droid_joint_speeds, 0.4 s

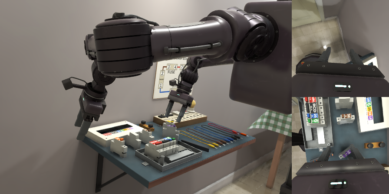R joints 77 43 -92 95 -63 3 -130, 490 -100 119, 1 36 -93, 100 0 1, 63. L joints 26 79 -33 114 -75 -27 4, 447 405 157, 30 14 -94, 90 -36 23, 63. Torso joints 794. Base. Camera -228 791 458, 70 -68 -22, -67 -73 12

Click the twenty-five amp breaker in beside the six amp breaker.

[0.04, -0.06, -0.10, -0.78, -0.01, 0.37, -0.60, 0.42, 0.00, 0.00, 0.00, 0.00, 0.00, 0.00, 0.00, 0.43, 0.000, 0.000, 0.000, 0.000]
